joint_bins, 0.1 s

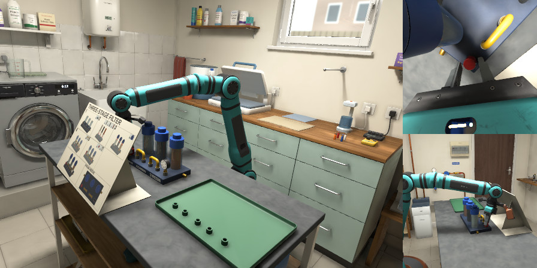R joints -24 14 87 0 91 24, 695 279 921, -20 -8 -98, 0 100 -8, 38. Base. Camera 528 1410 1378, -13 -94 -31, -99 11 7

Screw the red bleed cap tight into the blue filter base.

128 128 128 128 128 128 88 128 128 128
